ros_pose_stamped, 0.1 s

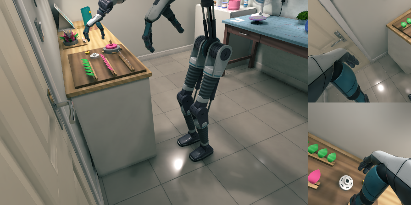R 566 -545 955, 5 5 -100, 99 -12 4, 86, tips 22 5 153, 33 112 155, 9 111 154. L 419 350 1148, -30 0 -96, -96 0 30, 119, tips 22 14 152, 30 -130 154, 6 -130 154. Base. Camera 780 1089 1398, -30 -77 -56, -91 41 -7
right_pose: {position: {x: 0.5662, y: -0.5446, z: 0.9552}, orientation: {x: -0.746, y: -0.665, z: -0.035, w: 0.003}}
right_gripper: {position: 0.0858}
right_thumb: {thumb_x: 0.0216, thumb_y: 0.0053, thumb_z: 0.1533}
right_index: {index_x: 0.0335, index_y: 0.1119, index_z: 0.1548}
right_middle: {middle_x: 0.0087, middle_y: 0.1111, middle_z: 0.1543}
left_pose: {position: {x: 0.4194, y: 0.3504, z: 1.1476}, orientation: {x: 0.698, y: -0.700, z: -0.105, w: 0.106}}
left_gripper: {position: 0.1190}
left_thumb: {thumb_x: 0.0215, thumb_y: 0.0136, thumb_z: 0.1519}
left_index: {index_x: 0.0299, index_y: -0.1296, index_z: 0.1536}
left_middle: {middle_x: 0.0058, middle_y: -0.1301, middle_z: 0.1545}
base: {forward: 0.0000, left: 0.0000, turn_left: 0.000}

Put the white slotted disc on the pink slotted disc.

right_pose: {position: {x: 0.6001, y: -0.5323, z: 0.9262}, orientation: {x: -0.723, y: -0.691, z: -0.007, w: -0.002}}
right_gripper: {position: 0.0823}
right_thumb: {thumb_x: 0.0216, thumb_y: 0.0063, thumb_z: 0.1533}
right_index: {index_x: 0.0335, index_y: 0.1108, index_z: 0.1549}
right_middle: {middle_x: 0.0087, middle_y: 0.1101, middle_z: 0.1543}
left_pose: {position: {x: 0.4186, y: 0.3504, z: 1.1478}, orientation: {x: 0.698, y: -0.700, z: -0.105, w: 0.107}}
base: {forward: -0.0001, left: 0.0000, turn_left: 0.000}
